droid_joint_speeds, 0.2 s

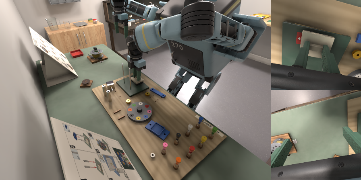R joints 151 70 -95 128 -66 103 -119, 362 -310 231, 0 0 -100, 1 100 0, 110. L joints 141 1 -116 97 112 -64 85, 428 -46 63, -1 0 -100, 0 100 0, 27. Torso joints 383. Base. Camera 801 510 522, -42 -65 -64, -83 56 -3

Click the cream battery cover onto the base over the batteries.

[0.00, 0.00, 0.00, 0.00, 0.00, 0.00, 0.00, 0.00, -0.01, 0.01, -0.01, 0.02, -0.02, 0.01, 0.02, 1.00, 0.000, 0.000, 0.000, 0.00]
